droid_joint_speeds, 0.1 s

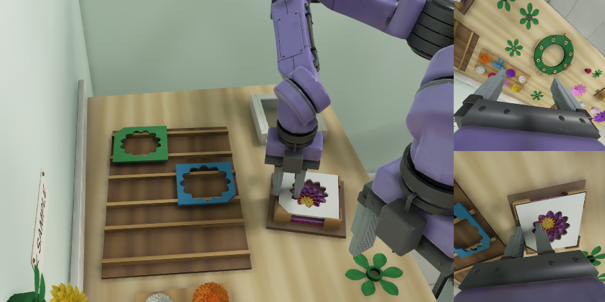R joints 109 72 62 131 -64 -94 37, 383 -252 41, 0 0 -100, -76 65 0, 26. L joints 144 6 36 64 9 -106 62, 561 107 314, 0 0 -100, 0 100 0, 94. Torso joints 675. Base. Camera 890 269 747, -43 -62 -66, -84 55 4

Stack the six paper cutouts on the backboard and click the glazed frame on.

[-0.01, -0.02, -0.02, -0.01, -0.04, 0.04, 0.00, 0.75, 0.00, 0.00, 0.00, 0.01, 0.00, 0.00, 0.00, 0.00, 0.000, 0.000, 0.000, 0.00]
